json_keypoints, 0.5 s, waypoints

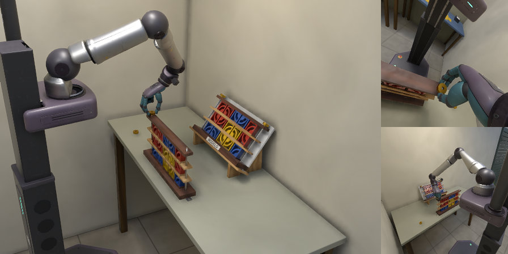R 453 72 226, 0 0 -100, -94 33 0, 21, tips 15 28 124, 25 64 126, 6 64 125, -10 40 59, -21 40 54. Base. Camera -317 -1326 960, 51 73 -45, 83 -56 4
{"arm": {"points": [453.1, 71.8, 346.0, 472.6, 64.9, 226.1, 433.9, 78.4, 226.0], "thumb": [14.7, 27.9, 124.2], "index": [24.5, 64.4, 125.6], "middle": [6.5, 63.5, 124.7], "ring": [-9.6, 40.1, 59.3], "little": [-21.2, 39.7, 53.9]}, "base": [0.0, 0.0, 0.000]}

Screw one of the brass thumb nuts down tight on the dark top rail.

{"arm": {"points": [452.0, 70.7, 345.5, 453.9, 57.3, 225.6, 451.1, 83.5, 225.5], "thumb": [17.1, 40.6, 120.3], "index": [22.5, 55.0, 123.1], "middle": [5.9, 58.0, 122.8], "ring": [-10.1, 41.4, 56.6], "little": [-21.2, 40.7, 51.9]}, "base": [0.1, 0.1, 0.000]}
